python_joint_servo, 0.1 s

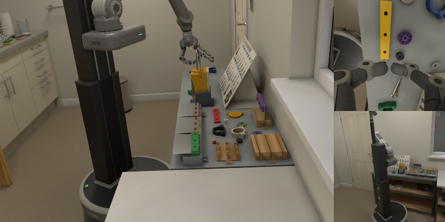R joints -86 52 -12 106 10 23 29, 206 512 869, 8 4 -100, 87 49 9, 4, tips 0 -15 158, 30 124 157, 0 12 160, -30 123 159. Torso joints 897. Base. Camera 1304 -1263 1457, -55 74 -39, 82 56 -10
arm.servo_j([-1.509, 0.915, -0.216, 1.843, 0.175, 0.409, 0.501])
arm.gripper.move(0.004)
arm.move_thumb(0.000, -0.015, 0.158)
arm.move_index(0.030, 0.124, 0.157)
arm.move_middle(0.000, 0.012, 0.160)
arm.move_ring(-0.030, 0.123, 0.159)
torso.move(0.897)
base.move(0.000, 0.000, 0.000)

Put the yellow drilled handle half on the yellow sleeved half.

arm.servo_j([-1.547, 0.999, -0.214, 1.761, 0.193, 0.396, 0.544])
arm.move_thumb(0.000, -0.015, 0.157)
arm.move_middle(0.000, 0.013, 0.160)
arm.move_ring(-0.030, 0.125, 0.156)
